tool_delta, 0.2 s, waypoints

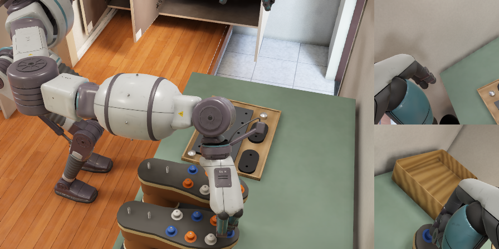R 88 855 579, 3 100 -2, 4 -2 -100, 0, tips 30 55 100, 26 60 154, 8 54 93. L 184 704 1307, 0 100 0, -97 0 26, 119, tips 22 14 152, 30 -130 154, 6 -130 154. Base. Camera 1052, 0 69 73, 100 0 0

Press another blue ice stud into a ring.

R500502501502498500500t500500501i499500500m500500501 L502497502500500500500 B500500500
